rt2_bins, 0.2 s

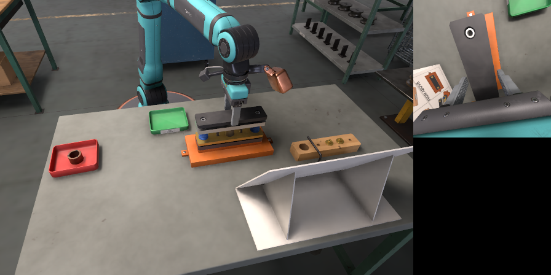R 616 414 150, 0 0 -100, -96 -29 0, 66. Camera 1274 381 668, -72 -5 -69, -8 100 1

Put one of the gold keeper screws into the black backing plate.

0 127 143 143 128 128 128 102
